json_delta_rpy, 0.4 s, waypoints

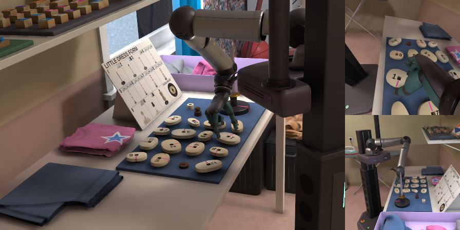R 322 117 57, -38 -14 -91, -34 94 0, 52, tips 14 1 125, 15 92 125, 6 44 74, -10 40 66, -21 39 59. Base. Camera -1131 863 783, 87 -33 -37, -38 -92 -7

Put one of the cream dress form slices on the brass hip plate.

{"arm": {"position": {"x": -1.0, "y": -0.6, "z": -22.6}, "rotation": {"roll": 0.0, "pitch": 0.0, "yaw": -0.1}, "grip": 0.55, "thumb": {"thumb_x": 0.2, "thumb_y": -0.5, "thumb_z": -0.1}, "index": {"index_x": 0.0, "index_y": 0.2, "index_z": 0.0}, "middle": {"middle_x": 0.0, "middle_y": 0.2, "middle_z": -0.7}, "ring": {"ring_x": 0.0, "ring_y": 0.0, "ring_z": 0.1}, "little": {"little_x": -0.5, "little_y": -0.1, "little_z": 0.0}}}
